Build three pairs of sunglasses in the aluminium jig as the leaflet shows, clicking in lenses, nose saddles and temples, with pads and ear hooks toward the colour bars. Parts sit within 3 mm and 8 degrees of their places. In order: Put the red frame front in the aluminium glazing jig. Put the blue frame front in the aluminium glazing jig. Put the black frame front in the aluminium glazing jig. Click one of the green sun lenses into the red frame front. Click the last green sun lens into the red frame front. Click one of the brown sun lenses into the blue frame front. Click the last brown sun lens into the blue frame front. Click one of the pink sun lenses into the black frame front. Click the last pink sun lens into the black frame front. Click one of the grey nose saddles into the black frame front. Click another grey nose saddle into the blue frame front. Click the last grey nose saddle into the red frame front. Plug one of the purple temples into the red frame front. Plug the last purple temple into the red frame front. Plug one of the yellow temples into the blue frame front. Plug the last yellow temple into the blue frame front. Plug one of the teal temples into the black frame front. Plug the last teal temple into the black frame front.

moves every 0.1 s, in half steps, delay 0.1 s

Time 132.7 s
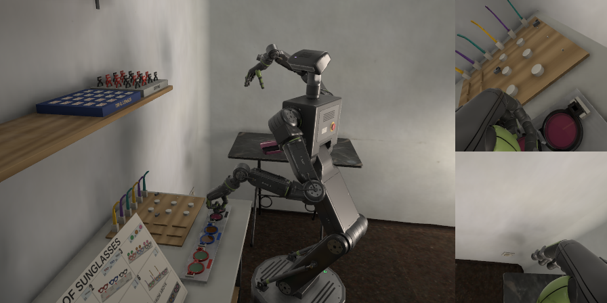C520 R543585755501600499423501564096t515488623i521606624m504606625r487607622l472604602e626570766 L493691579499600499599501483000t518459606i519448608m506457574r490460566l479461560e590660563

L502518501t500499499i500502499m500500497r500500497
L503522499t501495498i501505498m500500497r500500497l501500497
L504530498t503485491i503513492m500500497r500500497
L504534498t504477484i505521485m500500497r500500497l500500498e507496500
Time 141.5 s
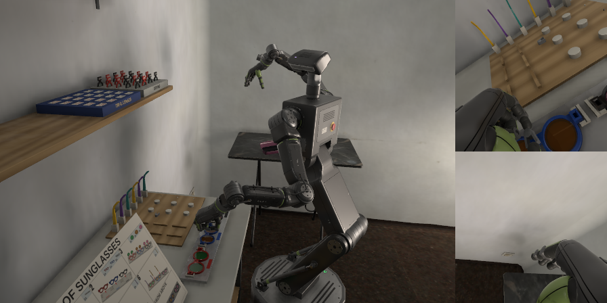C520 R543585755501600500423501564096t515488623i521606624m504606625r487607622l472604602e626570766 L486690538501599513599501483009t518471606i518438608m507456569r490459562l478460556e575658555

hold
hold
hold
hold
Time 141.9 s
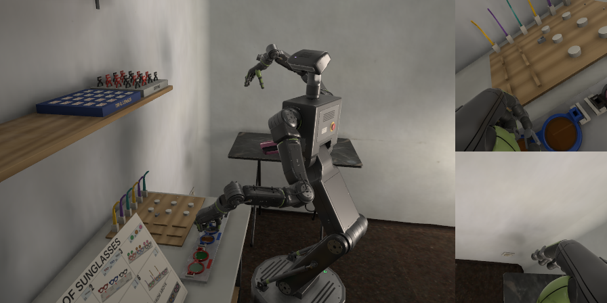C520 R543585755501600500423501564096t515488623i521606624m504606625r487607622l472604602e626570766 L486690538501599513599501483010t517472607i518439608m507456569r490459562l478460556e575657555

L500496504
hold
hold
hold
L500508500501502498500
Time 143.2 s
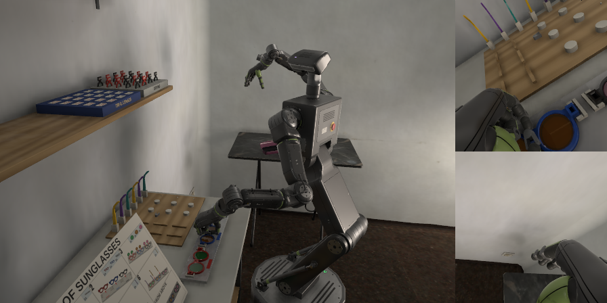C520 R543585755501600500423501564096t515488623i521606624m504606625r487607622l472604602e626570766 L486694539503599514598500482009t517472607i519439608m507456569r490459562l478460556e574658556

Li500501500
Lt500501500i500499500
Lt500504500i500497500
Lt499506500i499495500
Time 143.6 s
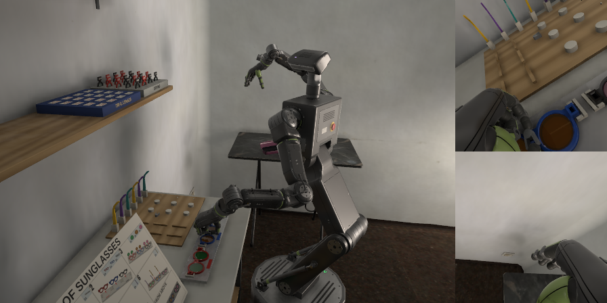C520 R543585755501600500423501564096t515488623i521606624m504606625r487607622l472604602e626570766 L486694539503599514598500482010t517472607i518438608m507456569r490459562l478460556e574658556

Li499493500m500500502r500500502l500500501
Lt500500499m500500503l500500502
Lt500498500m500501504r500500502
L502496501r500500502l500500502
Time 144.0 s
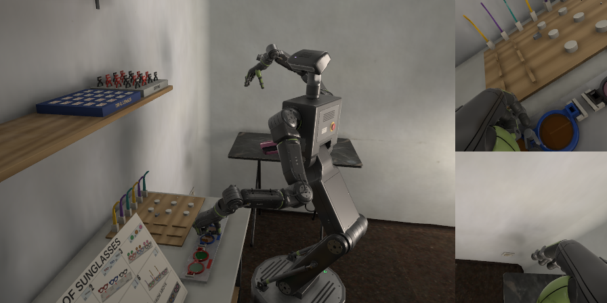C520 R543585755501600500423501564096t515488623i521606624m504606625r487607622l472604602e626570766 L486694539503599514598500482018t517477606i517431608m507456572r490459564l478460557e574658556

L502484501t500499500
L502472501497500501500
L500472500492498502500r500501501l501501501
L502478501489498503500
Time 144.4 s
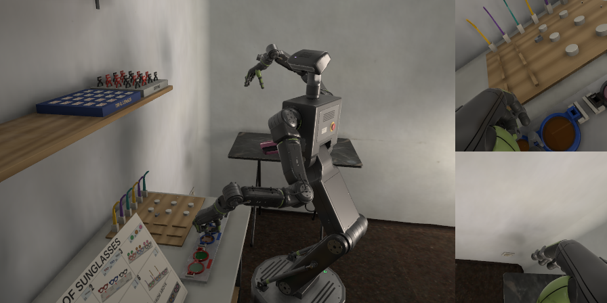C520 R543585755501600500423501564096t515488623i521606624m504606625r487607622l472604602e626570766 L486691539503599512598500482016t517475606i517431608m507457574r490459565l478460559e575657555

L502482501489498503500
L503484499489498503500t501494500i500506500
L503486499489500503500t501493500i500503500
L502486501489500503500t500497499i500503499m500500499r500499499l500500499
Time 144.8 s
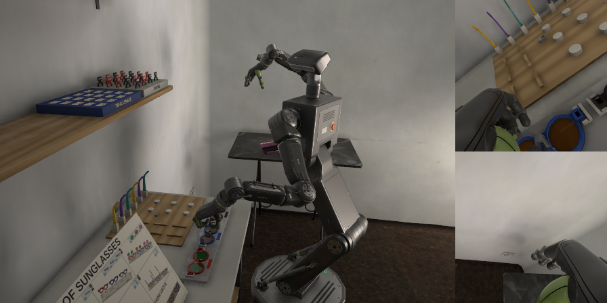C520 R543585755501600500423501564096t515488623i521606624m504606625r487607622l472604602e626570766 L486687538500600504599500483012t517472606i517434608m507457574r490460566l479461560e577657555

Lt500493500i501505500m500500501r500499500l500499500
Lt500494500l500499500
Lt500496501r500500501l500500501
Lt500501500i500505500
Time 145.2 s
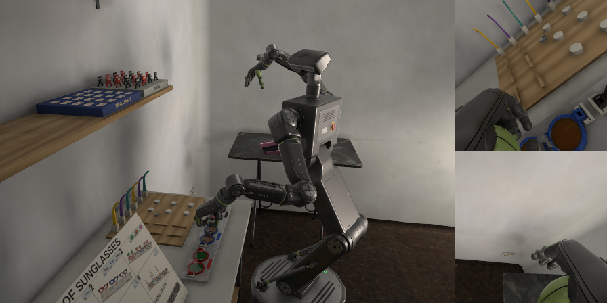C520 R543585755501600500423501564096t515488623i521606624m504606625r487607622l472604602e626570766 L486686538499600500599501483002t518465606i518439608m507457574r490459566l479460560e578657555

Lt500501500
Lt500499500
Lt500500499l500500499
L502500501t500498500
L502516501t501498498i501503498m500499499r500500499
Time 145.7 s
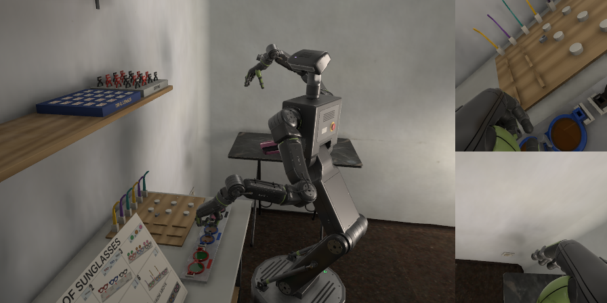C520 R543585755501600500423501564096t515488623i521606624m504606625r487607622l472604602e626570766 L486686538499600500599501483000t518465606i518443608m507457574r490460566l479461560e578657555

L502530501t500498500i500499500m500499500
L503520499500502500500t500498499i500503499m500500499
Lt499500501i499499501m499500500
L500498500i500499501
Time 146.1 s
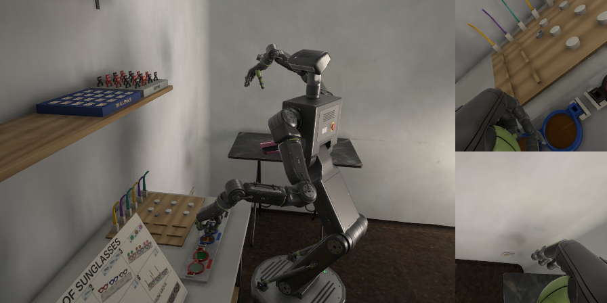C520 R543585755501600500423501564096t515488623i521606624m504606625r487607622l472604602e626570766 L486691538499600500598501483000t518463606i519444607m507456574r490460566l478461559e578658556

Lt500497501i500504501m500500501r500500501
Lt500496500
Lt500496500
Lt500501500i500501499
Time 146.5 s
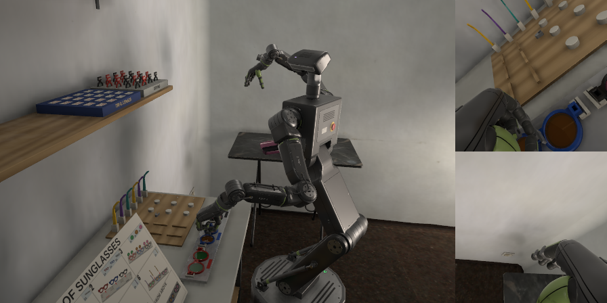C520 R543585755501600500423501564096t515488623i521606624m504606625r487607622l472604602e626570766 L486691538499600500598501482000t517461606i519447608m506457574r490460566l478461559e578658556

Lt501494496i501507495m500500499r500500498
L502504501t501491495i502509494m500500497r500500497l501500497
L502512501t503482488i504516488
L502518501t502486492i503513492m500500497r500500497l501499497
L502522501t502491495i502508496m500500497r500500497l501499497
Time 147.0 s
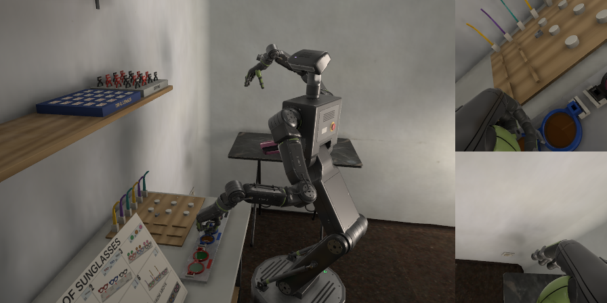C520 R543585755501600499423501564096t515488623i521606624m504606625r487607622l472604602e626570766 L486692538499600500598501482000t517459605i519449606m507457572r491460564l479461557e578658556

L502528501t502490494i502509495m500500497
L502536501t503480487i504517488m500500497r500500497l500500498
Lt504475482i505521483m500500497l500500498
Li505521484m500500497r499500497l500500498
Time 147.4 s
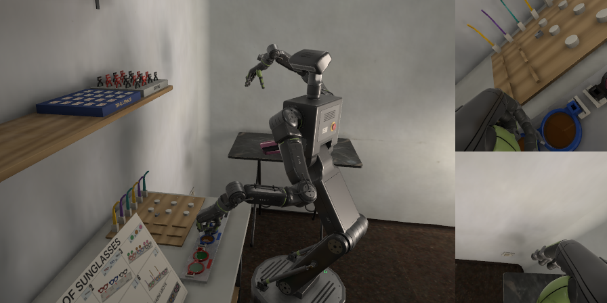C520 R544585755500600499423501564096t515488623i521606624m504606625r487607622l472604602e625570766 L486692538497600500598503482000t518460604i520449605m507457568r491460561l479460554e578659557

L503534499m500500497
Lm500500497r500499498l500499499
L504530500t504476483r500499499
L502516501t503482489i503515490m500500501r500500501l500500501
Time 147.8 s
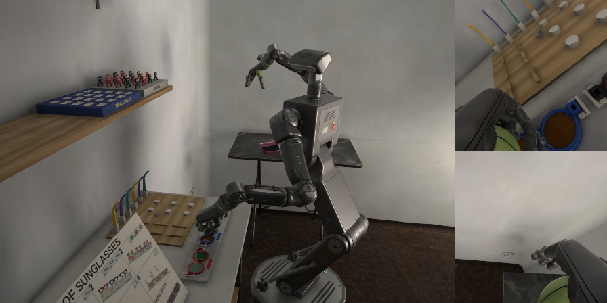C520 R544585755500600499423501564096t515488623i521606624m504606625r487607622l472604602e625570766 L486692538497600500598503482000t518459604i520449605m507456565r490460558l479460552e578659557

L502498501t501494497i501503498m499500507r500502503l501502503
L501480503t500504501i499493501m499500506r500500505l500501505
L496462507498498499500t500507502i498491502m500500506r500500505l500501504
L484462516500488500500t500514501i498483502m500500505r500500503
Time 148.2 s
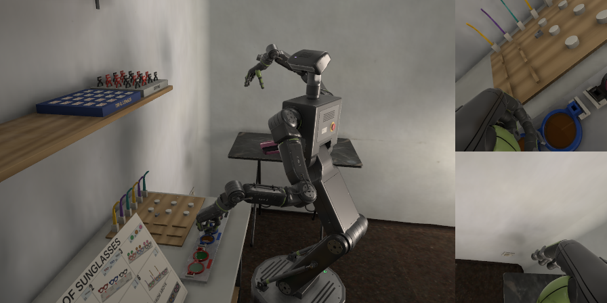C520 R542585755501600500423501564096t515488623i521606624m504606625r487607622l472604602e626570766 L486691538499600500598501482000t518459605i520448606m506457569r490460561l479461555e578658556

L470474524502476501500t499513501i498487501m500501503r500500502l500500502
L455484534503464502500m500500502r500500502
L446490538503454502500l500500502e454532529
L446496538503450502500m500499501r500500502e449536537
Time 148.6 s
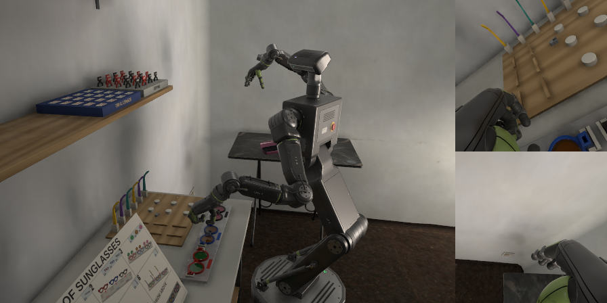C520 R543585755500600500423501564096t515488623i521606624m504606625r487607622l472604602e626570766 L479685543499600501600501500014t517474606i517432608m506457574r490460564l478461558e573659557

L449498537503450502500t500501500
L451496537502450504500
L452498535504448505500
L453498533505448503500
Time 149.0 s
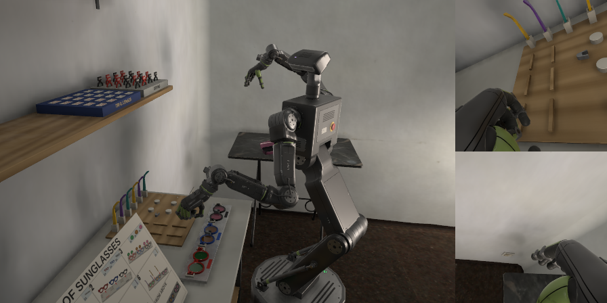C520 R542585755501600500423501564096t515488623i521606624m504606625r487607622l472604602e626570766 L467685551496600503593502537016t517475606i517431608m506456574r490460566l478461559e561667565

L453500533503450502500
L453500533502450504500
L453500533502448504500
L450500536503448502500
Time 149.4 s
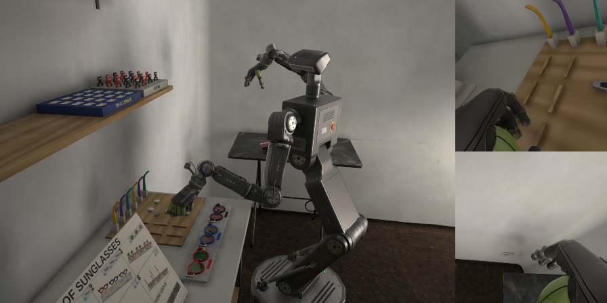C520 R542585755501600500423501564096t515488623i521606624m504606625r487607622l472604602e626570766 L456685559492600504572502570017t517475606i517431608m506456574r490460566l478461559e547671576

L449502537503448502500
L443502539502450504500
L440500540502452504500
L442500541502460504500
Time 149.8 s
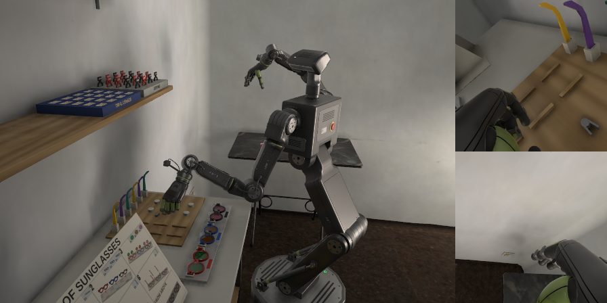C520 R542585755501600500423501564096t515488623i521606624m504606625r487607622l472604602e626570766 L444687567489599503539501592017t517475606i517431608m506456574r490460566l478461559e529670590

L446502538502472504500
L460502530502484501500
L476500518
L491498508
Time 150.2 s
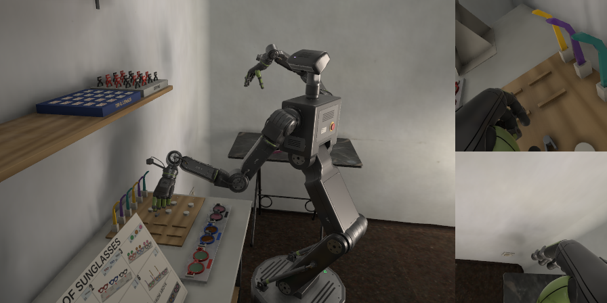C520 R542585755501600499423501564096t515488623i521606624m504606625r487607622l472604602e626570766 L431687575487599502517500599017t517475606i517431608m506456574r490460566l478461559e515663600

hold
L503498499
hold
hold
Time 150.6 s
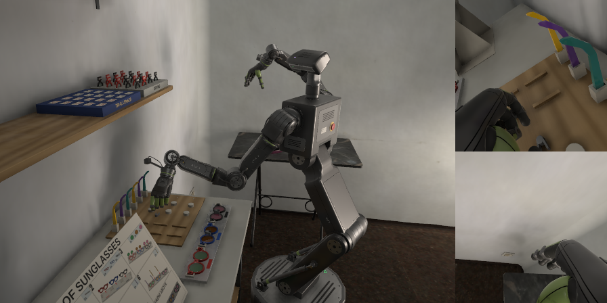C520 R542585755501600499423501564096t515488623i521606624m504606625r487607622l472604602e626570766 L430688576487599502517500599017t517475606i517431608m506456574r490460566l478461559e514662601

hold
hold
L504498498
hold
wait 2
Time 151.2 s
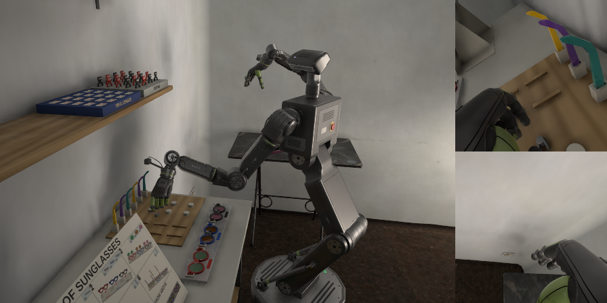C520 R542585755501600499423501564096t515488623i521606624m504606625r487607622l472604602e626570766 L430688576487599502517500599017t517475606i517431608m506456574r490460566l478461559e514663601

L503518499499502502500
L501538498499504502500
L501544498e511508493
L503538499
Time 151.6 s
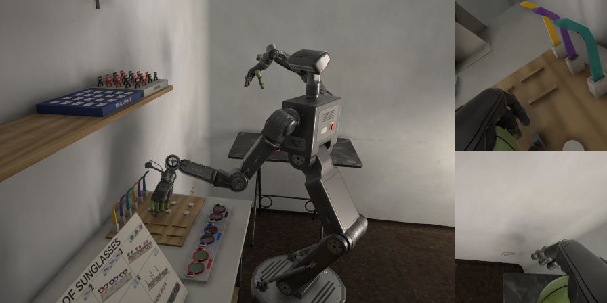C520 R542585755501600499423501564096t515488623i521606624m504606625r487607622l472604602e626570766 L430693576486599502519500598017t517475606i517431608m506456574r490460566l478461559e516664600

L503520499
L502504501
L502498501
hold
Lt501495500i501505500
hold
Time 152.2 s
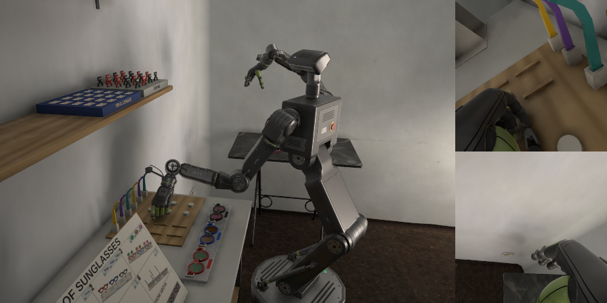C520 R542585755501600499423501564096t515488623i521606624m504606625r487607622l472604602e626570766 L430698576486599502519500598017t517475606i517431608m506456574r490460566l478461559e517664600

Li501505500
Li500503500
Li500502500
Lt500498500
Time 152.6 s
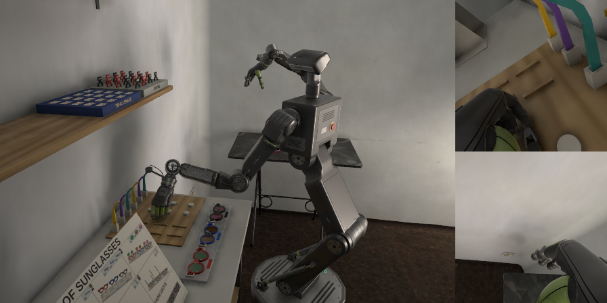C520 R542585755501600499423501564096t515488623i521606624m504606625r487607622l472604602e626570766 L430698576486599502519500598010t517471606i518436608m506456574r490460566l478461559e517665600

Lt500501499i500502499m500500499r500500499
Lm500500497r500500498l501500498
Lt500499499i500503499r500500497
Lt500498500m500500497l501499498
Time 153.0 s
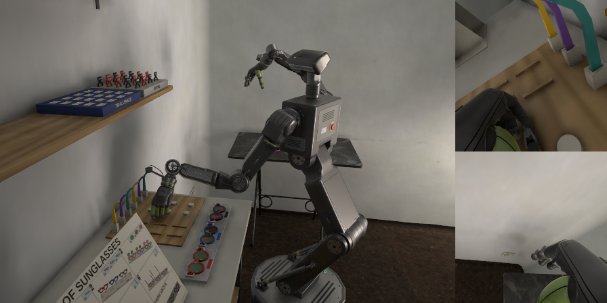C520 R542585755501600499423501564096t515488623i521606624m504606625r487607622l472604602e626570766 L430698576486599502519500598010t517472606i518437607m506456573r490460565l479461559e517665600

Lm500500498r500499498l500499498
Lm500500498
Lr500499498
L503494499
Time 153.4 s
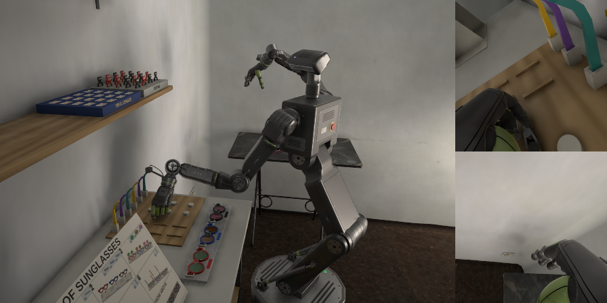C520 R542585755501600499423501564096t515488623i521606624m504606625r487607622l472604602e626570766 L430698576486599502519500598009t518471606i518438608m506456570r490459562l479460556e517665600

L503480499
L506462494500502500500
L517452475500512500500
L531452453500524500500
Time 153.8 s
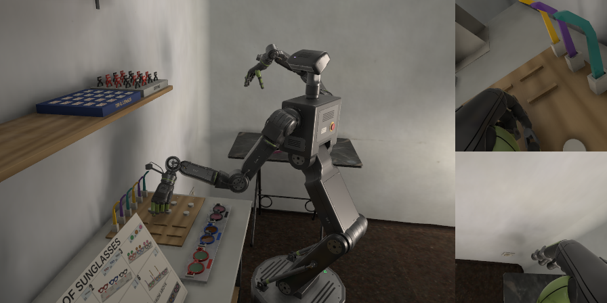C520 R542585755501600499423501564096t515488623i521606624m504606625r487607622l472604602e626570766 L430692575486599503521500598009t518471606i518438608m506456569r490459561l479460556e517664599

L546464432500536500500
L551476419500548500500
L552486417500552500500
L550492420500552500500
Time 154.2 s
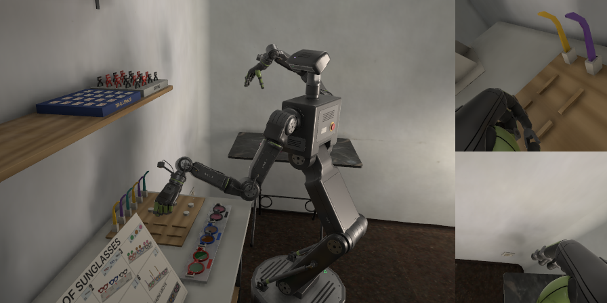C520 R542585755501600499423501564096t515488623i521606624m504606625r487607622l472604602e626570766 L440686559488599506549500587009t518471606i518438608m506456569r490459561l479460556e527667586

L548496424500554500500e566492425
L547498426500554500500e562484427
L546498427500552500500
L546496427500552500500
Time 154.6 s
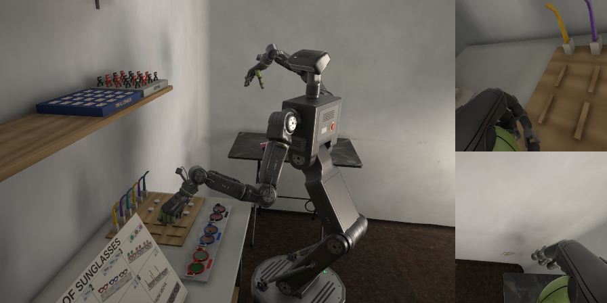C520 R542585755501600499423501564096t515488623i521606624m504606625r487607622l472604602e626570766 L451686542492599511579500561009t518471606i518438608m506456569r490459561l479460556e542666570

L549496427500552500500
L549498427500554500500
L548498424500554500500
L551500419500552500500
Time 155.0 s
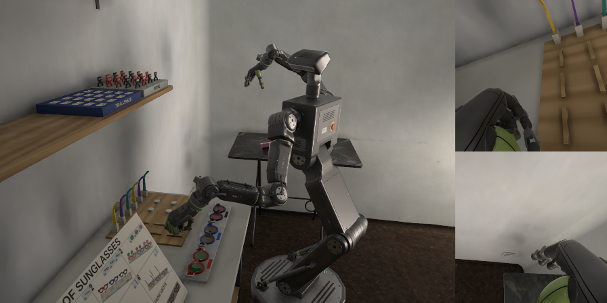C520 R542585755501600499423501564096t515488623i521606624m504606625r487607622l472604602e626570766 L461686525497599513597500525009t518471606i518438608m506456569r490459561l479460556e550659557

L556504414500550500500
L556508414499546502500
L548510424499534502500
L541514436500520500500
